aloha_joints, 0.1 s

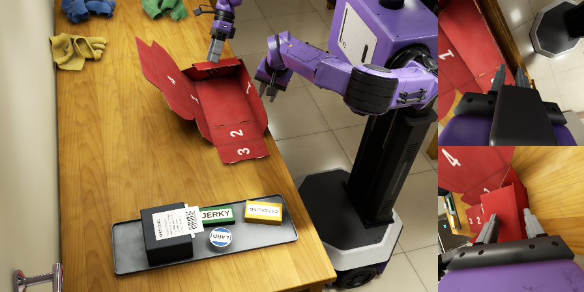R joints 83 81 92 121 -70 -57 -121, 499 -233 92, 39 48 -79, 0 -86 -52, 54. L joints 120 31 66 121 -53 -65 -27, 384 4 109, 4 -26 -96, -80 57 -19, 26. Torso joints 712. Base. Camera 772 1020 1028, -16 -67 -73, -97 23 0
[2.101, 0.534, 1.150, 2.116, -0.928, -1.136, -0.476, 0.27, 1.450, 1.409, 1.602, 2.116, -1.223, -1.000, -2.110, 0.57, 0.712, 0.000, 0.000, 0.000]

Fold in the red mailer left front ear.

[1.955, 0.794, 1.196, 2.261, -1.077, -1.129, -1.118, 0.01, 1.450, 1.403, 1.600, 2.109, -1.228, -1.006, -2.102, 0.57, 0.711, 0.000, 0.000, 0.000]
